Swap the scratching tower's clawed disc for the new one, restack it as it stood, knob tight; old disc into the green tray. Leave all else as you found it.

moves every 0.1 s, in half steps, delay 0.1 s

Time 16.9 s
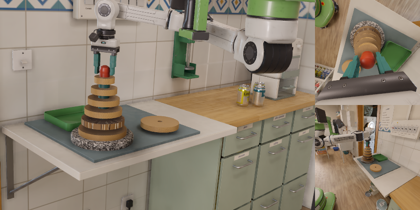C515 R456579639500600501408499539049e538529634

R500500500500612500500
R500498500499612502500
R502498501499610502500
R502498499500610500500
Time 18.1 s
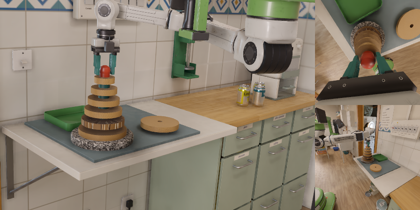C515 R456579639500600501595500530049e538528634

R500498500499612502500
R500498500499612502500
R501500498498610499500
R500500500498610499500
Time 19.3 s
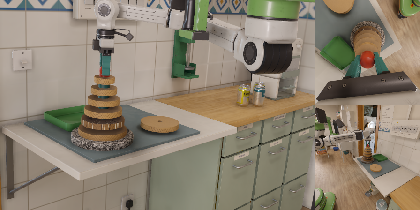C515 R456579639500600500536500407040e538526633

R500498500500388500500
R500498500500388500500
R500498500500388500500
R500498500500390500500
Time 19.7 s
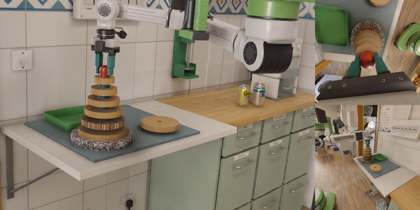C515 R456579639500600500596500472040e538527634

R500498500500390500500
R500498500500388500500
R500498500502388501500
R500498500502388501500
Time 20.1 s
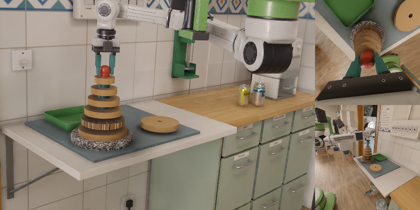C515 R456579639500600500591500541040e538527634

R500498500500388500500
R498498499500388500500
R498498499502388501500
R498498499502388501500
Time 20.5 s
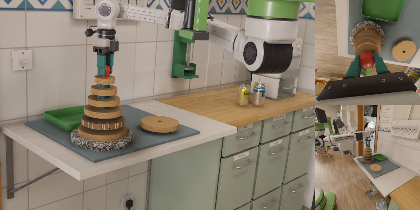C515 R456578639500600500524500597040e539527634

R498498499502388501500
R498498499502388501500
R498498499502388501500
R498498499502388501500
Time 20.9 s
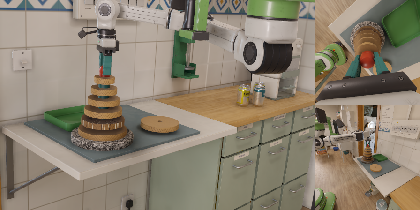C515 R456578639500600500455500589040e538528634

R498498499502388501500
R499498498502388501500
R499498498502390501500e502508501
R499498498502388501500
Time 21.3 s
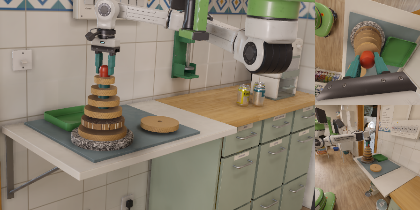C515 R456578639500600500402500519040e538528634

R499498498500388500500
R499498498500388500500
R499498498500388500510
R501498498500388500509
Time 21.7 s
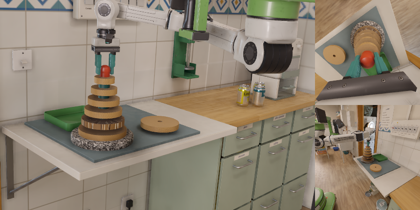C515 R456578639500600500419500442040e538529634

R501498498500396500500
R501498498500434500500
R500500500500474500500
hold
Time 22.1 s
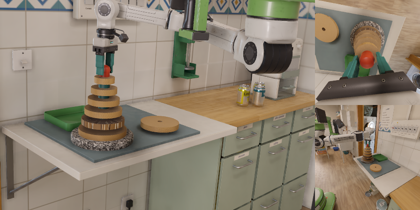C515 R456578639500600500457500410049e538529634

hold
hold
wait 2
R500498500500546500500
R500498500500590500500
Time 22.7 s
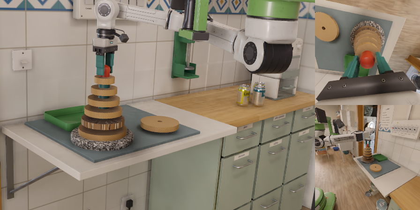C515 R456578639500600500447500415049e538529634

R501498498500610500500
R501500498500612500500
R500500500499612502500
R502500501499612502500
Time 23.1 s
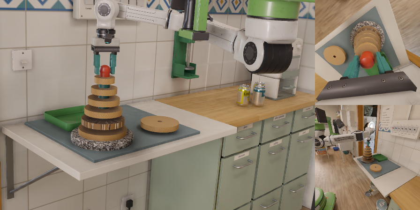C515 R456578639500600500402500480049e538528634

R502498501500612500500
R500498500500610500500e498504499
R500498500500610500500
R500500500500612500500
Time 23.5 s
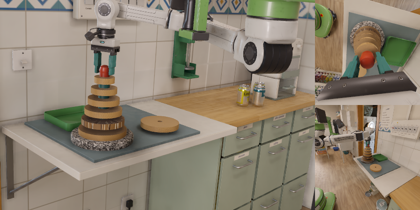C515 R456578639500600500413500548049e538528634

R501500498500612500500
R501500498499612502500
R502498501499612502500
R500498500500612500500
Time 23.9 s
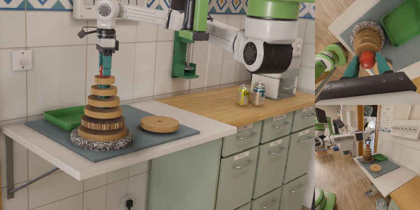C515 R456578639499600500485500599049e538528634

R500500500500610500500
R500500500500610500500
R502498501500612500500
R501498498500612500500
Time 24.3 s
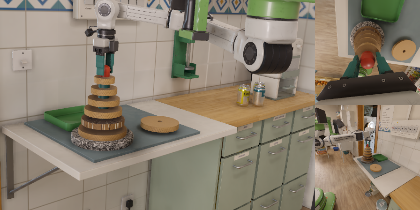C515 R456578639500600500562500579049e538527633

R501500498499612502500
R500500500499612502500
R500498500500612500500e498504499
R500498500500610500500
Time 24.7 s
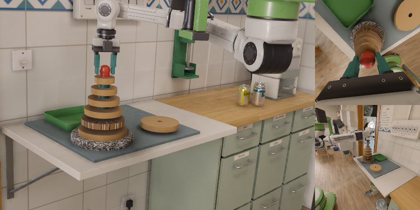C515 R456578639500600501600500509049e538527634

R500500500500610500500
R500500500500612500500
R501500498500612500500
R500500500499612502482
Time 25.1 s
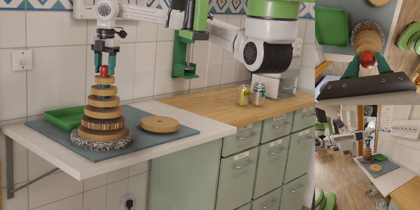C515 R456578639500600501575500434049e538527633

R500498500499612502500
R500498500498604499500
R501498498498566499500
R501500498500518500500
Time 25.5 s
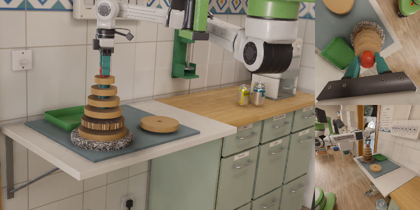C515 R456578639500600500517500401040e538526633

R500500500500460500500
R500500500500414500500
R500500500500392500500
R500500500500388500500
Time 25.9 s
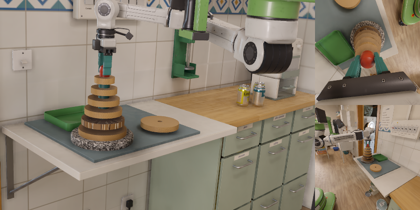C515 R456578639500600500562500421040e538526633

R500500500500388500500
R500500500502388501500
R500500500502388501500
R500500500500388500500
